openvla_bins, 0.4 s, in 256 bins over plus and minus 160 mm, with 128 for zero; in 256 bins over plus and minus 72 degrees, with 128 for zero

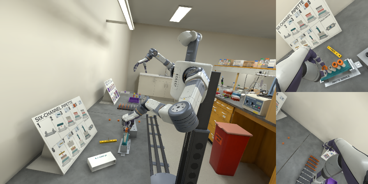R 24 -211 1424, -12 97 22, -99 -11 -4, 96, tips 15 -12 123, 21 106 124, 4 106 125, -13 107 122, -28 104 102. L -74 241 909, -15 97 22, 99 13 9, 4, tips 15 -33 125, 15 -60 126, 7 -45 65, -10 -42 58, -22 -42 52. Base. Camera 565, 12 -97 -22

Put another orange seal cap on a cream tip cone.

128 128 128 128 128 128 255 128 128 128 128 128 128 128 128 128 128 128 128 128 128 128 128 127 136 127 128 129 0 128 128 128 128 128 128 128 128 128 128 128 128 128 128 128 128 128 128
